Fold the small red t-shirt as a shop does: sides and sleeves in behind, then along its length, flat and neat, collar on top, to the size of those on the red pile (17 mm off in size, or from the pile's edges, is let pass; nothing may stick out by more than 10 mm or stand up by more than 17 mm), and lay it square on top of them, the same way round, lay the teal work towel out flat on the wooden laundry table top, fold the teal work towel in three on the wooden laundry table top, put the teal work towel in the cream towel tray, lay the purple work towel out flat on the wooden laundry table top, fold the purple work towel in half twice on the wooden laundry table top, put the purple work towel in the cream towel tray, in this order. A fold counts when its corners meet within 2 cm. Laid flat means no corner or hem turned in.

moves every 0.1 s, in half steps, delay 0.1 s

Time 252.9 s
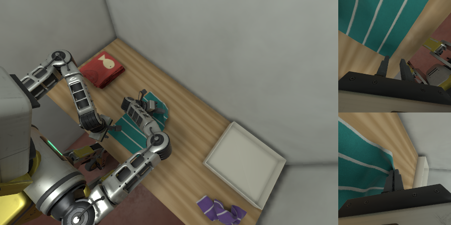C569 R505708328581558507558419506002e499646271 L434702293500600500467500406030e396644355

R498514499
R491512500
R485508499
R480506499
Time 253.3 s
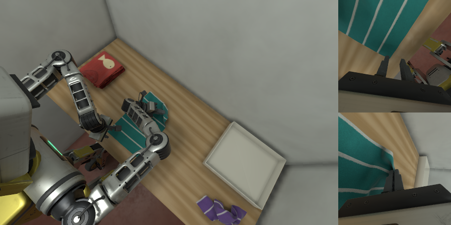C569 R505712327581558507557418506002e498648271 L434702293500600500467500406030e396644355

R480506499
R480506499499500502500
R483508498500500504500
R485506499501500507500
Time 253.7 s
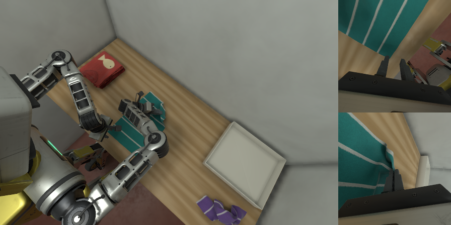C569 R501713327581558507558418506002e496649273 L434702293500600500467500406030e396644355

R489506499500500509500
R491504500498500508500
R492504498498500508500
R496502500
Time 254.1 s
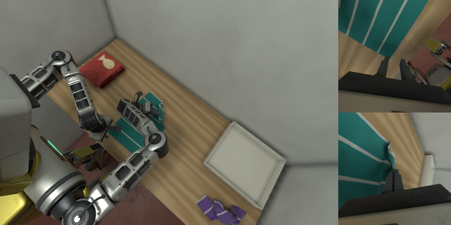C569 R498714327578562507562422506002e496650272 L434702293500600500467500406030e396644355

hold
hold
R500500500
hold
R507496499500500504500
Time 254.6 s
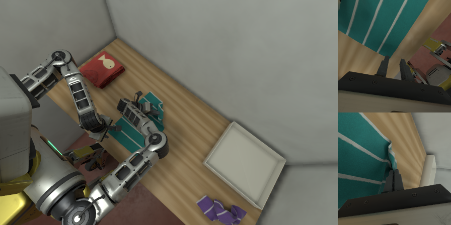C569 R498715327576564507564423506002e497650272 L434702293500600500467500406030e396644355

R515490501500500509500
R520488501498500512500
R520488501497500514500
R520490504500500518500
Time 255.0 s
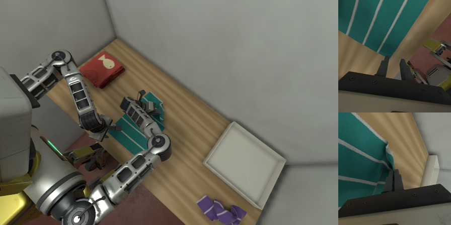C569 R501713327572570506569428507002e499648270 L434702293500600500467500406030e396644355

R520496504499500520500
R517500502498500521500
R515504501499500524500
R515506501499500529500
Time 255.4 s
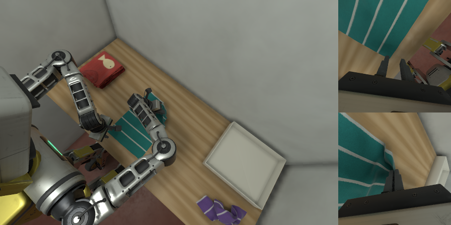C569 R505712328560580505579440508002e504646265 L434702293500600500467500406030e396644355

R513510500498500530500
R512512502497500532500
R511512501497500532500
R511512501498500530500
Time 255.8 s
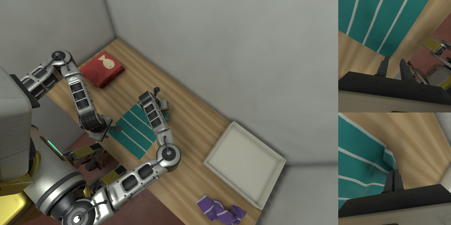C569 R508714328540592503591460509002e507647260 L434702293500600500467500406030e396644355

R511514501498500530500
R506516501499500529500
R506518501499500527500
R506518501498500526500
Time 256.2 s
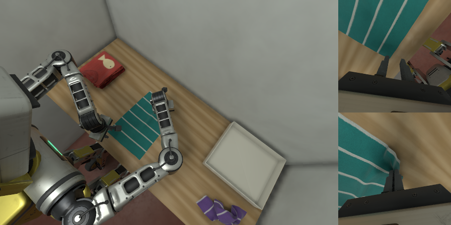C569 R509717328519598502598481509002e509649258 L434702293500600500467500406030e396644355

R504518500497500523500
R502514501499500520500
R502512501499500515500
R502508501500500509500
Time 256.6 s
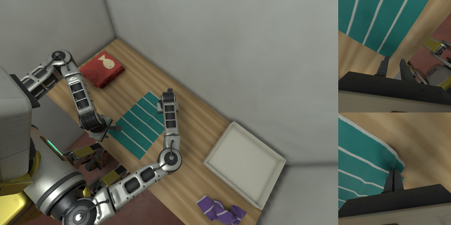C569 R510721328502600500600498509002e508652257 L434702293500600500467500406030e396644355

hold
hold
hold
R500506500
R500510500498500499510
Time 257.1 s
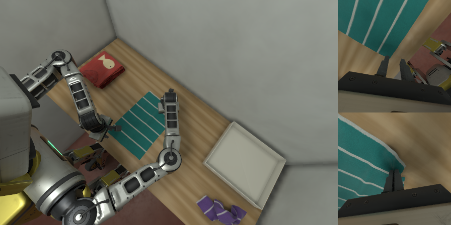C569 R510721328500600500600500510002e508653258 L434702293500600500467500406030e396644355

R500510500498500499507
R503510499499500502504
R505510498
R510510498500500500508
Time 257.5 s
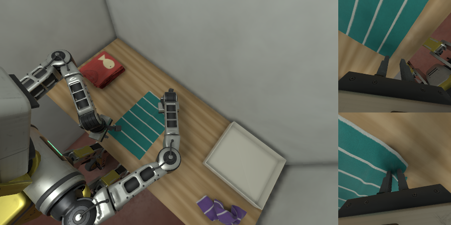C569 R511721329500600500600500510016e507653258 L434702293500600500467500406030e396644355

R512510499
R512510499
R510510498
R507508499
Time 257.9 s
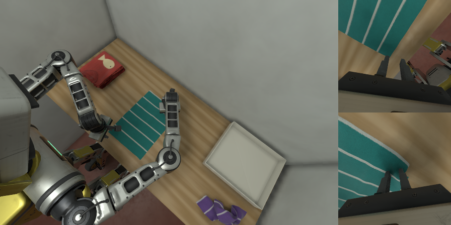C569 R512721329501600500600499510024e507653258 L434702293500600500467500406030e396644355

R505502498
R505494498499500502506
R509482500
R514470503500500500504
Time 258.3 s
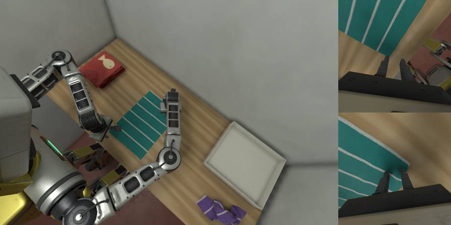C569 R513721329500600499600500510030e507653258 L434703293500600500467500406030e396644355

R517466502
R515472501
R509484500
hold
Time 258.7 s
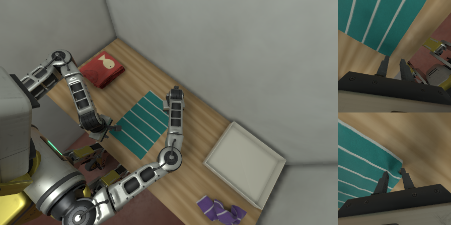C569 R517714329500600499600500510034e508650259 L434702293500600500467500406030e396644355

R500498500
hold
R500500500
hold
B504500500
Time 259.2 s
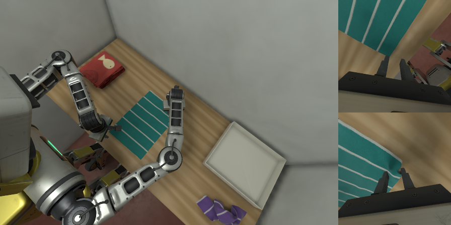C569 R517714329500600499600500510034e508649259 L434702293500600500467500406030e396644355

B517500500
B531500500
B538500501
B534500501
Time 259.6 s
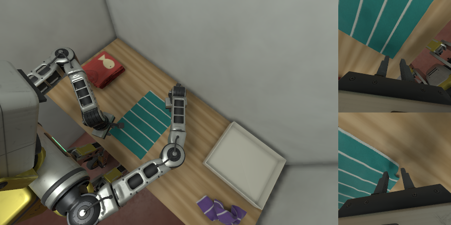C569 R521713334500600500600500510034e512649264 L438702298501600500467500406030e400644360

L498500499 B520500500
hold
hold
hold
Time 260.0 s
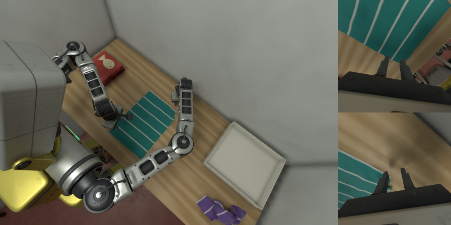C569 R528714342500600499600500510034e518649271 L444703307500600500467500406030e406644368

hold
hold
hold
R502496496 L504500502500496500500
R504494493503500499500 L509498505500490500500
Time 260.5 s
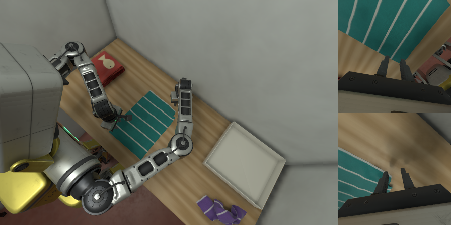C569 R527714341500600499600500510034e518649271 L444703306500600500467500406030e406644367

R503490490504500500500 L512496507500486500500
R504490488504500500500 L511498508500486500500
R503490490504500500500 L513498509500484500500
R504490488506500501500 L516498508500482500500
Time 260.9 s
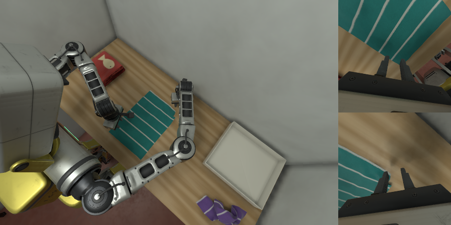C569 R528712340500600502600500510034e520649267 L446702307500600500476500403030e406644367

R505488487506500501500 L516498508500482500500
R506488485506500501500 L518498509500482500500
R503486486506500501500 L519498510500480500500
R504486484508500502503 L519498510500478500500
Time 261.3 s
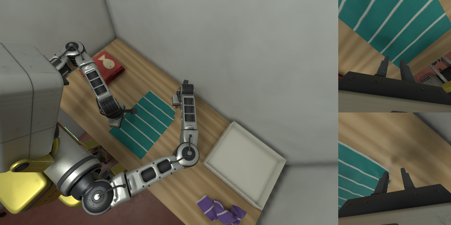C569 R529710337500600506600499510034e523648262 L449702309500600500487500401030e406644367

R505488482508500502500 L521498511500478500500
R505488482508500502500 L523498512500476500500
R502488483509500500500 L523498512500476500500
R501488480511500501500 L526498511500474500500
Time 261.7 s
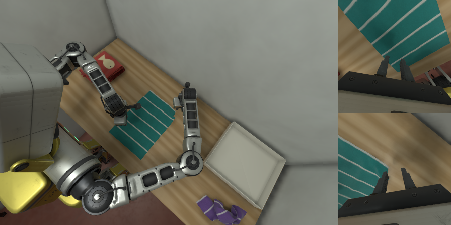C569 R530707333499599513600500510037e526647254 L454701312500600500506500400030e407644367

R502488479511500501500 L527500512500472500500
R505488478511500501500 L529500513500472500500
R503488477512500502500 L529500513500472500500
R501488476512500502500 L531500514500470500500
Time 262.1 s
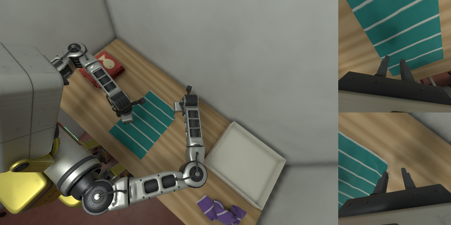C569 R530704329499598520600499510037e529647245 L459701314500600500524500403030e409644366

R500488475512500502500 L534500513501468498500
R501488473514500503500 L535500514501468498500
R501490471516500504500 L538502513500466500500
R500490470517500502503 L541504512500464500500
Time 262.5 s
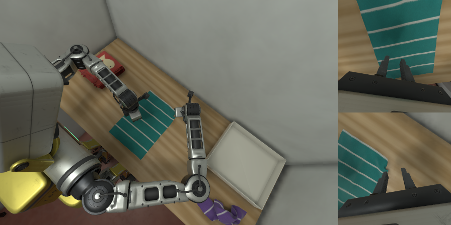C569 R530701323497595531600500510037e530647234 L467701317500600500548500413030e412644364

R499490468517500502500 L543504513500464500500
R499488468517500502500 L544504514500464500500
R499490468517500502500 L544506514500464500500
R496492469520500501500 L544506512501464498500
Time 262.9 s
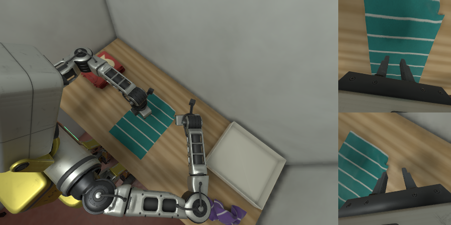C569 R530699316496590543600500510040e529647221 L477702320500600500570500429030e417645360

R496492469520500501500 L544506512501464498500
R495492470519500503500 L543506513500466500500
R493494471519500503500 L539508512500468500500
R492496473519500503500 L536508510501470498500
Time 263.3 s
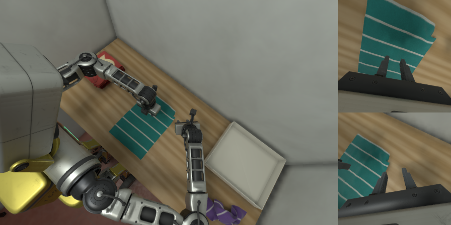C569 R529697309495583555600500510040e526646208 L486703323500600500587500450030e422646356

R490496477519500503500 L534508509501472498500
R488496480517500502500 L531510510500474500500
R488496480517500502500 L529512509500476500500
R489498478520500501500 L529512509500476500500
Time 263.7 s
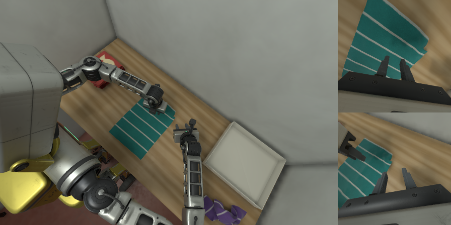C569 R527696304494575566600500509040e522644197 L494705325500600500595500470030e426647351

R488498480520498501500 L528512510501476498500
R487498482519498503500 L527514509501478498500
R486498484519500503500 L523516508500480500500
R489498483517500502500 L521516507500482500500
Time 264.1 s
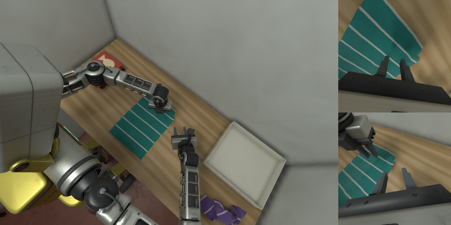C569 R525695300493566575599500510040e517641190 L499708327500600500599500486030e430648346

R490498485515500501500 L518516505502484501500
R492498489515500501500 L516516504502488501500
R493500492512500502500 L512516502501490498500
R495500493511500501500 L510516503501490498500
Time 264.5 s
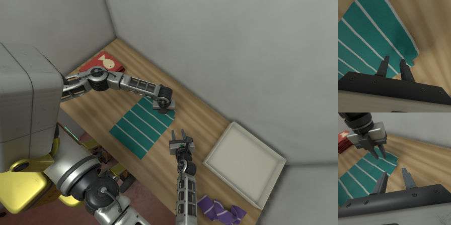C569 R522695297492554583600500510040e514638185 L504712328499600500600501500030e433649340

R496500495509500500500 L507516504500492500500
R497500496509500500500 L506514501500494500500
R496500498507500499500 L504514500500496500500
R496498498506500501500 L504514500500496500500
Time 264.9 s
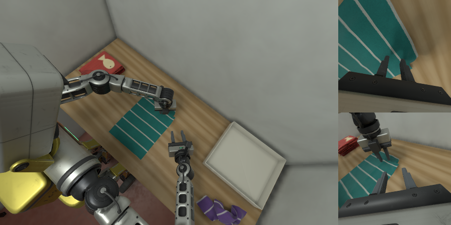C569 R521695295492548587600500509040e513638184 L505715329500600500600500506030e435651338

R496500498506500501500 L504514502
R497500501504500500500 L502514501500498500500
R497500501503500499500 L502514501500496500500
R495500502504500500500 L502512501
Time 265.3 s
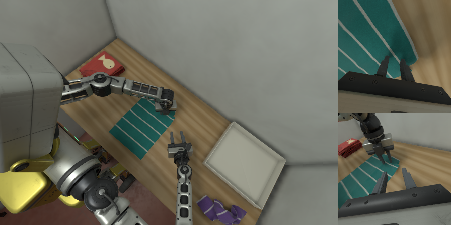C569 R521695295492545589600500509040e513638183 L506718329500600500600500508030e435653336

L500512500
L500510500
R497500501502498501500
hold
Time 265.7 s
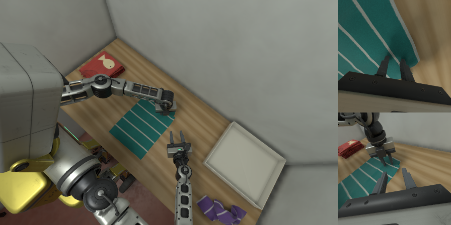C569 R520695295492543590600500509040e512639183 L506720329500600500600500509030e436654335

R500500500500500500500 L501500498
hold
hold
hold
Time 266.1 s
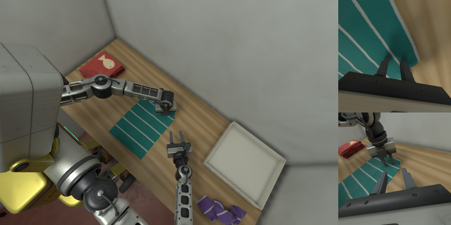C569 R520695296491542590600500510040e512639183 L506721329500600500600500509030e436654334

L499504502
L499506502
L500506500
L500506500
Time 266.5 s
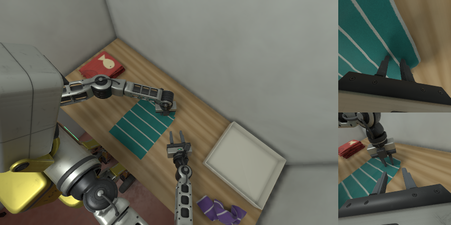C569 R520695295491542590600500510040e512639183 L506721329500600500600500509030e436654334

L500508500
L500508500500500500497
R502500501 L497508501
L496508500500500500494
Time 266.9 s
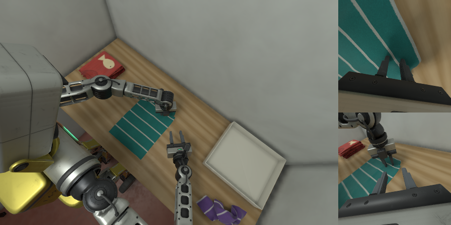C569 R520695295491542590600500510040e512639183 L507722329500600500600500509028e436654334

L491508500
L491506500500500500494
L491506500
L493506501499500502496
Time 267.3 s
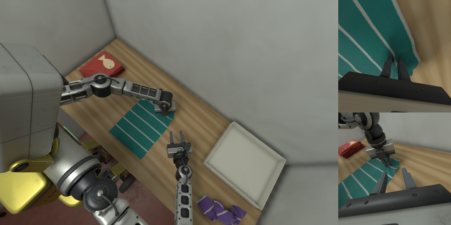C569 R520695296491542590600500510040e513639183 L505722329501600500600499509017e435655336

L493508501
L493508501500500500496
L491506500
L491508500499500502497
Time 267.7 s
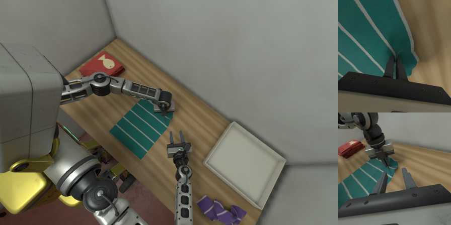C569 R520695295491542590600500510040e513639183 L504722329501600500600499509008e434655338

hold
L494506499500500500497
hold
L496508500
